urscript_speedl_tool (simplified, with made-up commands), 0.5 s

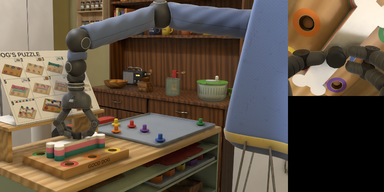R -247 364 1315, 0 100 1, -100 0 10, 35, tips 0 -29 159, 15 28 160, -15 28 160. Base. Camera 1338, 0 15 99, 100 -1 0

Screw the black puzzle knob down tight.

speedl(in_tool([-0.001, -0.001, 0.001, 0.00, -0.01, -1.81]), a=5)
rq_move(195)
set_thumb([0.000, 0.000, 0.000])
set_index([0.000, 0.000, 0.000])
set_middle([0.000, 0.000, 0.000])
set_base([0.000, 0.000, 0.000])
